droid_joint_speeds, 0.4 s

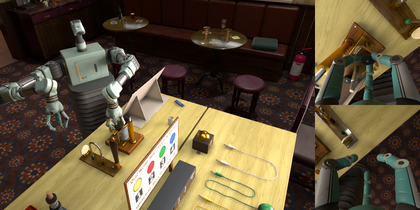R joints 95 61 -80 126 -138 117 -25, 465 -300 209, 33 -6 -94, -62 -77 -16, 53, tips 0 -34 146, 30 17 147, -30 17 146. L joints 104 1 -111 58 -96 96 -58, 594 -11 168, 0 -1 -100, 15 -99 1, 22, tips 0 19 145, 12 -15 144, -19 -4 145. Torso joints 317. Base. Camera 1636 -290 1085, -71 38 -59, 49 87 -3

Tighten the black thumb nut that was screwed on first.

[0.00, 0.00, 0.00, 0.00, 0.00, 0.00, 0.00, 0.62, 0.000, 0.000, 0.000, 0.000, 0.000, 0.000, 0.000, 0.000, 0.000, 0.00, 0.00, 0.00, -0.01, 0.01, 0.00, -0.08, 0.95, -0.003, 0.000, 0.002, 0.004, 0.010, -0.003, 0.000, -0.003, 0.000, 0.000, 0.000, 0.000, 0.000]
